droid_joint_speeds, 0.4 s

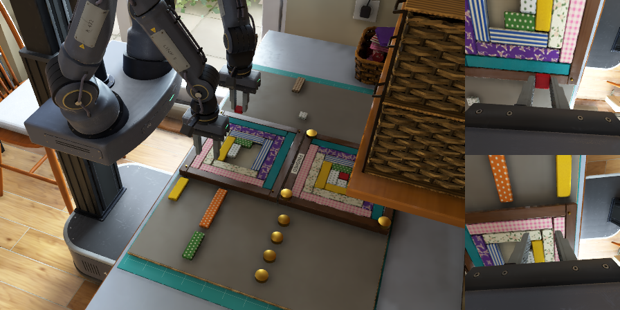R joints -42 39 -35 119 3 31 101, 381 -127 827, 0 0 -100, -100 0 0, 40. L joints -17 38 4 115 -35 39 -40, 389 86 824, 0 0 -100, -100 -1 0, 24. Torso joints 470. Camera 785 -948 1716, -27 66 -70, 93 37 -1

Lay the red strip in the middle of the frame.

[0.27, -0.36, -0.22, 0.37, -0.21, -0.18, -0.36, 0.63, -0.18, 0.38, 0.10, -0.62, 0.12, 0.30, 0.06, 1.00, 0.000]
